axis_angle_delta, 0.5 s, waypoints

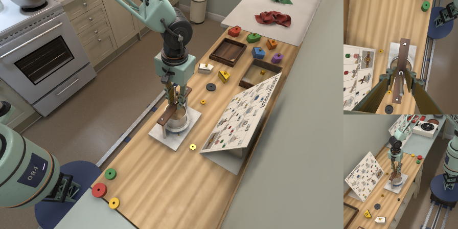R 755 288 1002, 0 0 -100, -86 50 0, 33. Base. Camera 788 -196 1626, -6 55 -83, 100 6 -3

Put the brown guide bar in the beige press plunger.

position: 0.0 0.0 -1.1; gripper: 5.3
base: 0.0 0.0 0.0
